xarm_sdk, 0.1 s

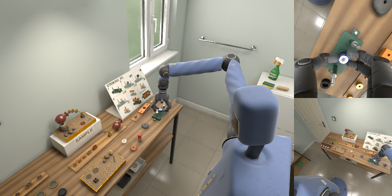R 678 -519 41, 2 5 -100, 90 44 4, 19, tips 0 -22 158, 15 19 160, -15 20 160. Base. Camera 120 515 995, 45 -68 -58, -83 -55 0
arm.set_servo_cartesian([677.6, -518.6, 41.4, 177.7, -1.9, 115.9])
arm.set_gripper_position(108)
arm.move_thumb(0.0, -22.4, 158.0)
arm.move_index(15.2, 19.2, 160.4)
arm.move_middle(-15.2, 19.6, 160.1)
base.move(0.0, 0.0, 0.0)

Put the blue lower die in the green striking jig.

arm.set_servo_cartesian([678.4, -520.7, 35.8, 177.0, -1.7, 115.9])
arm.set_gripper_position(26)
arm.move_thumb(0.0, -13.4, 154.7)
arm.move_index(15.2, 8.2, 154.5)
arm.move_middle(-15.2, 10.6, 155.2)
